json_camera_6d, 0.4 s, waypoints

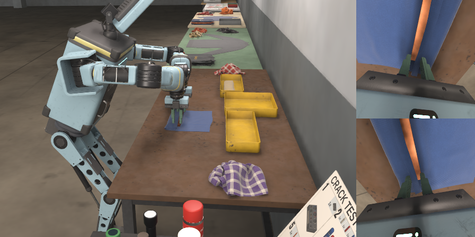R -5 11 1805, 1 93 37, 99 4 -12, 24. L 17 -49 1954, 1 93 37, -99 -3 12, 25. Base. Camera 701, -1 -93 -37
{"right": {"position": [-0.005, 0.011, 1.805], "rotation": [0.124, -0.364, 0.923, 0.992, 0.036, -0.119], "gripper": 0.024}, "left": {"position": [0.017, -0.049, 1.954], "rotation": [-0.125, 0.365, -0.923, -0.992, -0.032, 0.122], "gripper": 0.025}, "base": [0.000, 0.000, 0.000]}

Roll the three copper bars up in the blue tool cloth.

{"right": {"position": [-0.001, 0.012, 1.805], "rotation": [0.124, -0.364, 0.923, 0.992, 0.036, -0.119], "gripper": 0.024}, "left": {"position": [0.021, -0.048, 1.954], "rotation": [-0.125, 0.365, -0.923, -0.992, -0.032, 0.122], "gripper": 0.025}, "base": [0.000, 0.000, 0.000]}
